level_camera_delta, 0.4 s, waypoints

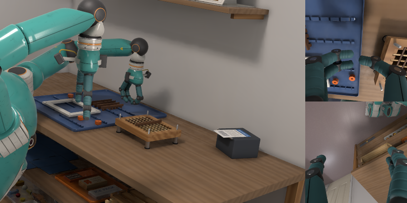R -133 367 1245, 0 100 0, -20 0 98, 126, tips 0 -75 146, 12 74 147, -12 74 147. L -29 554 1972, -5 100 6, 64 8 -76, 9, tips 0 14 129, 12 -13 131, -12 -13 130. Base. Camera 637, 3 26 96, 99 -11 0

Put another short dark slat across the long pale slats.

R500500500500500500500 L428523641506497506501t500500500i500500500m500500500 B500500500
